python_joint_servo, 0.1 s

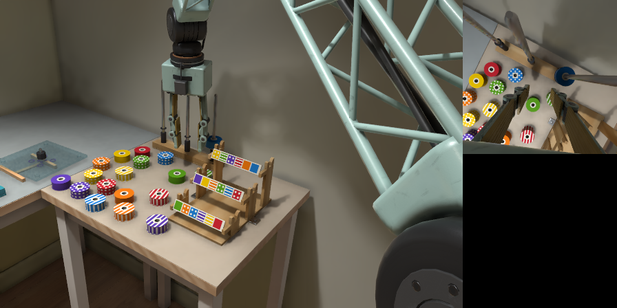R joints 37 55 81 -5 41 37, 774 -574 103, 1 -8 -100, -94 -35 1, 60. Torso joints 182. Base. Camera 100 252 596, 48 -76 -44, -83 -56 7
arm.servo_j([0.638, 0.961, 1.405, -0.081, 0.719, 0.639])
arm.gripper.move(0.060)
torso.move(0.182)
base.move(0.000, 0.000, 0.000)

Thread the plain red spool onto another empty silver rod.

arm.servo_j([0.589, 0.996, 1.331, -0.129, 0.724, 0.764])
